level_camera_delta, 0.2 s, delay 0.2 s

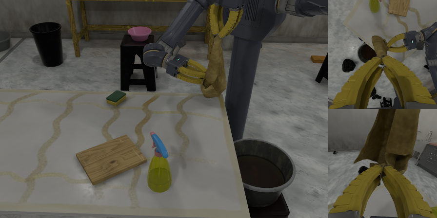R 165 584 1045, 86 17 -49, -50 0 -87, 0. L 197 394 1009, -11 99 2, -73 -9 67, 0. Camera 902, 0 57 82, 100 0 0

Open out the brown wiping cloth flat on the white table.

R497510502500500500499 L500500500500500500501
